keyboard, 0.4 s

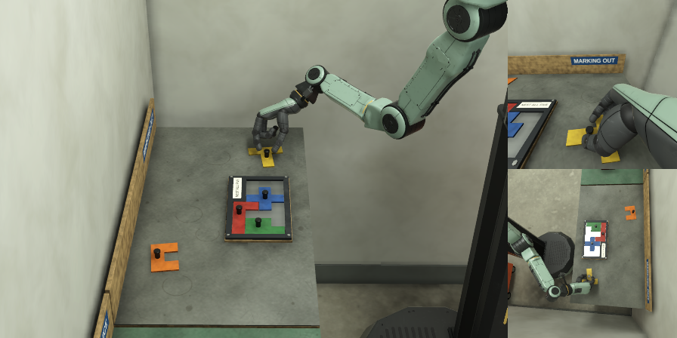R 41 1305 2018, -16 81 -56, -96 0 28, 15, tips 19 32 148, 20 81 150, 8 52 89, -13 48 80. Camera 1344, 0 57 82, 100 0 0

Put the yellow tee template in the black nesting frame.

> f8 s1 x8 thumb 0 6 -1 index 1 -7 0
